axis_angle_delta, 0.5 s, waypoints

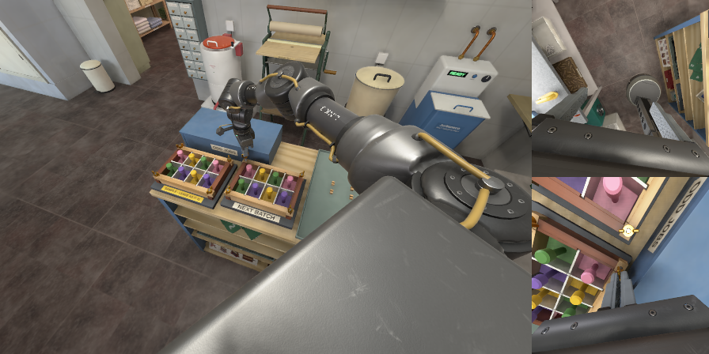R 659 -331 976, 1 0 -100, 98 -22 1, 4. L 415 481 1358, 0 0 -100, 0 -100 0, 110. Base. Head -36 53. Camera 111 -44 1607, 49 -36 -80, -59 -81 0

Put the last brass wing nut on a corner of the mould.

right position: -0.1 0.0 -1.4; rotation: 0.57 0.82 0.00 0.5; gripper: 0.0
left position: -0.1 0.0 0.0
base: 0.0 0.0 0.0
